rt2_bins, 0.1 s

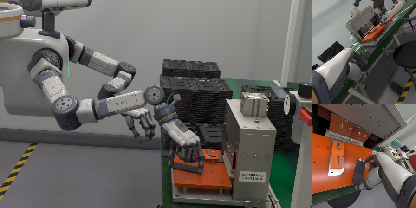R 534 -472 62, 2 -3 -100, 85 -53 3, 54, tips 14 0 125, 15 94 125, 6 44 67, -10 42 59, -21 41 54. L 409 -151 19, 40 -24 -88, -75 47 -47, 22, tips 15 -29 124, 23 -65 125, 6 -65 125, -10 -40 66, -21 -39 59. Camera 416 -1742 620, 2 96 -29, 100 0 6

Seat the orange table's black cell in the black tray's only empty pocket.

0 127 129 128 128 128 122 151 128 128 128 128 128 128 128 128 128 128 128 128 128 128 128 128 128 128 128 128 128 197 128 128 128 128 128 128 128 128 128 128 128 128 128 128 128
